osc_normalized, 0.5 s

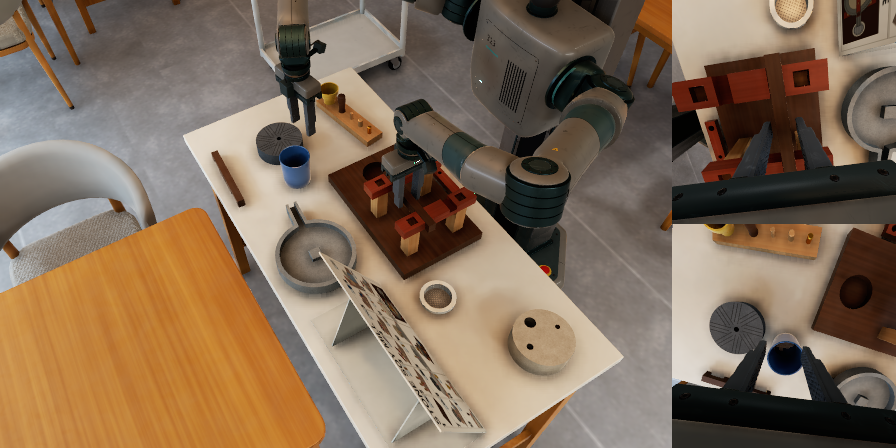R 571 -236 178, 0 0 -100, -18 98 0, 56. L 459 91 141, 0 0 -100, 100 0 0, 38. Base. Camera 1015 804 1258, -27 -53 -81, -87 49 -4

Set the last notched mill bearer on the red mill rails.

[0.576, -0.200, -0.074, -0.001, -0.002, 0.820, 0.21, 0.031, 0.102, 0.565, 0.000, 0.000, 0.000, 0.40, 0.000, 0.000, 0.000]
